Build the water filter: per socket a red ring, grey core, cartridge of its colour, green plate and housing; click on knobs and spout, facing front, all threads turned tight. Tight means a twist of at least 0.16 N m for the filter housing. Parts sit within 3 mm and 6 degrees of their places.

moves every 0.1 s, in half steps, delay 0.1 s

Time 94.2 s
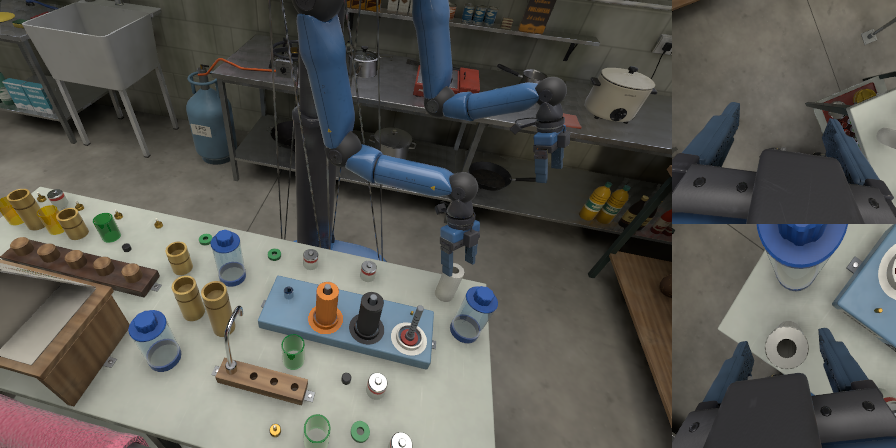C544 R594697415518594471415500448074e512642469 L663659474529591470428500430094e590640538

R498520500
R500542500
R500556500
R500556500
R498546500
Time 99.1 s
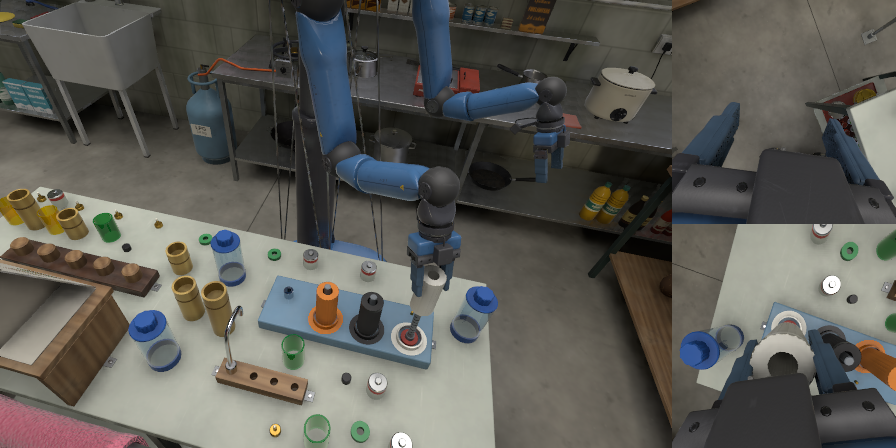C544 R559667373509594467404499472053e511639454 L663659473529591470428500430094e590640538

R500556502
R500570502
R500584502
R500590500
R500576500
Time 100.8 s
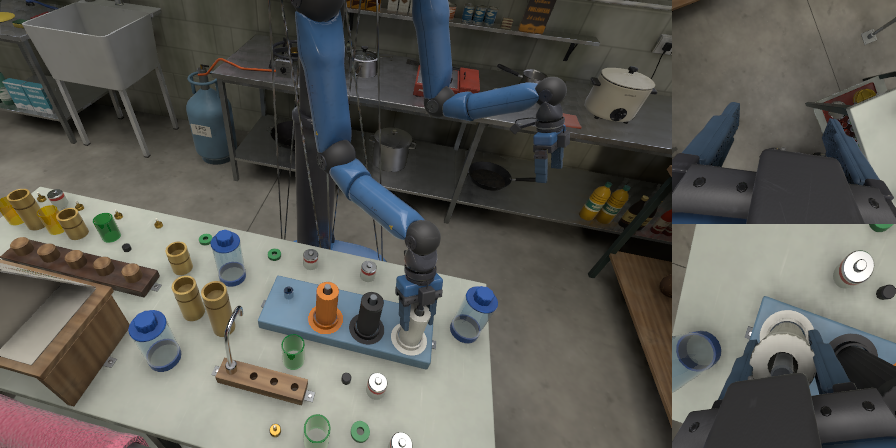C544 R559700373509594467404499472053e508641458 L663659474529591470428500430094e590640538

hold
hold
hold
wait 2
R500480500
R500458500
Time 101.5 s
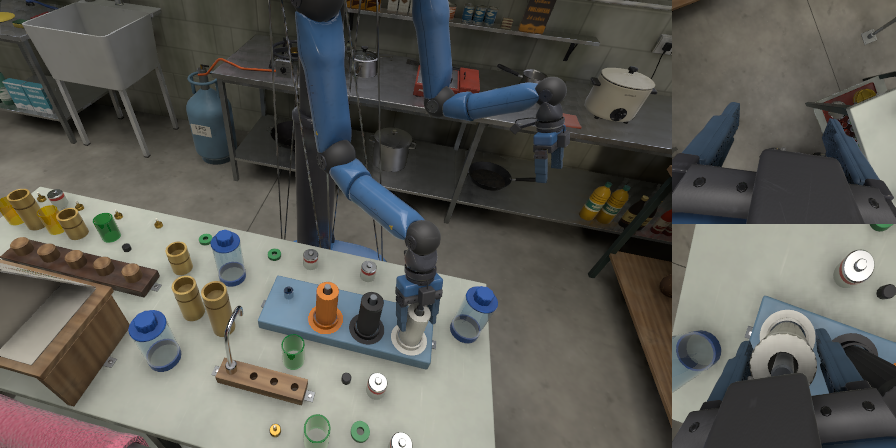C544 R559700373509594467404499472068e508641458 L663659473529591470428500430094e590640538

R500436500
R498424498500500500492
R490432485
R480452468498502500500
R466472446498504500500
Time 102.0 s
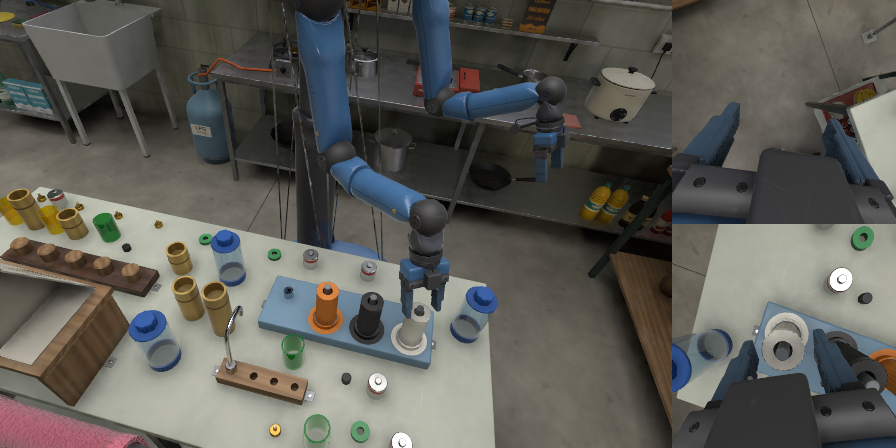C544 R558683371509594467404499472060e508641457 L663659474529591470428500430094e590640538

R453486427498504498500
R448494415496506498500
R446498414496506498500
R444500414496506498500
R446504416496506498500
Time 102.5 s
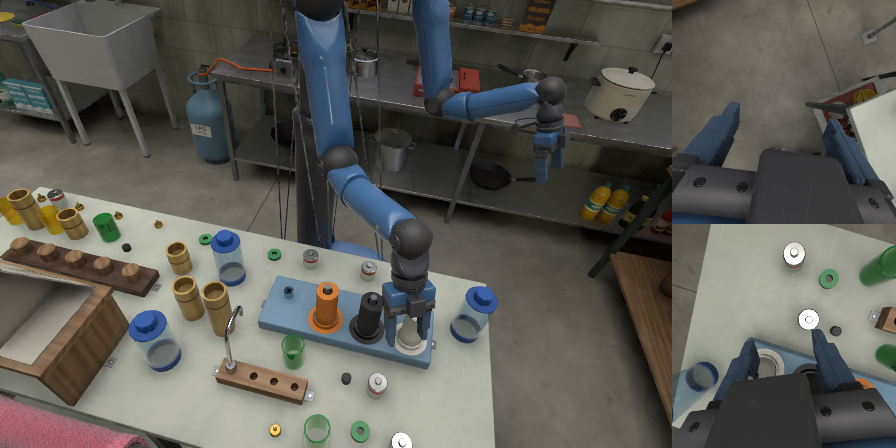C544 R545680350509593464403500477060e508637446 L663659473529591470428500430094e590640538

R446510416496506500500
R446516416496506500500
R448518419494506499500
R453520427494506499500
R466516446
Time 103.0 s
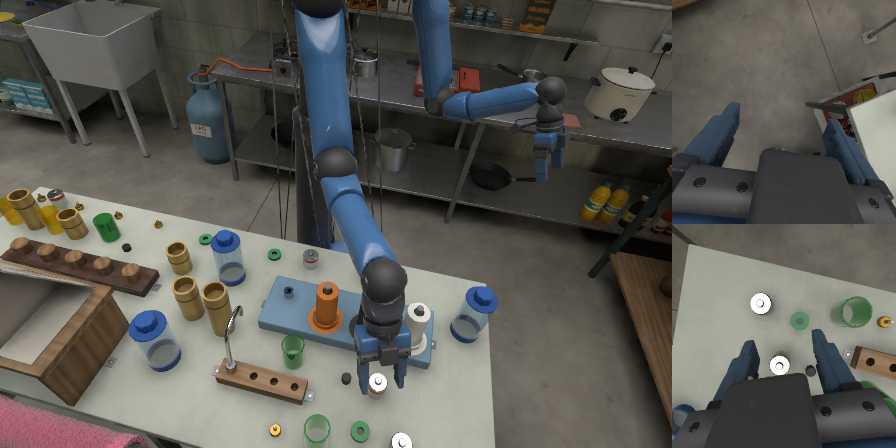C544 R530684327507591460402500482060e506629430 L663659473529591470428500430094e590640538

R478510464498504500500
R490504483
R498500496
hold
hold
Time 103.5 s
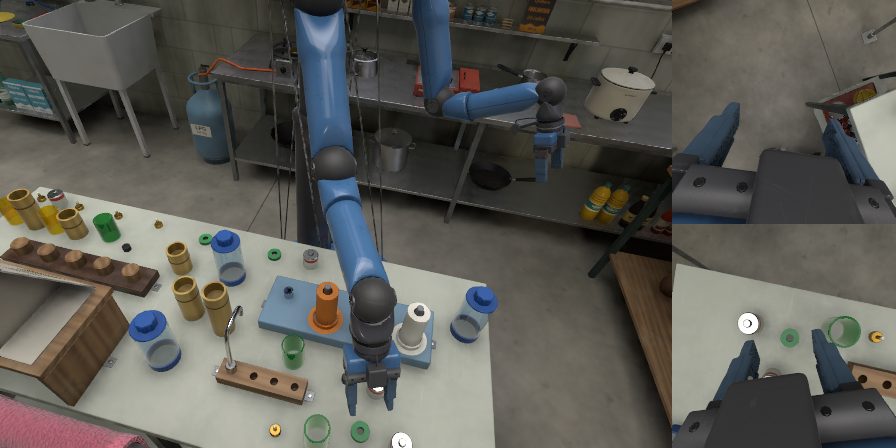C544 R526686320506591459401500485060e505624422 L663659474529591470428500430094e590640538

hold
hold
R500504500 L500502500
R500514500e500514500 L500512500e500514500
R500526500e500530500 L500528500e500530500
R500540500e500540500 L500542500e500540500
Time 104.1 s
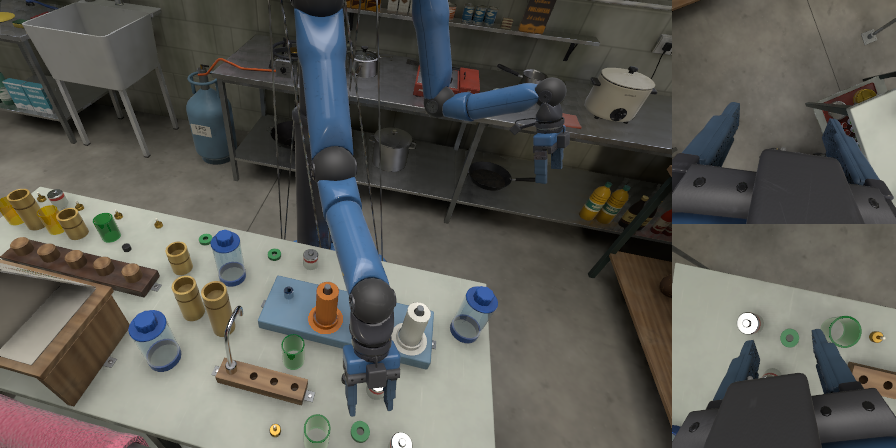C544 R526688320506591458401500485060e505625422 L663661473529591470428500430094e590641538

R500550500e500540498 L500550500e496542502
R500550500e500540500 L500550500e496542502
R500542500e500540500 L500542500e498542500
R500536500e500542500 L498536502e500540500
R500538500e500542500 L498538502e500542500
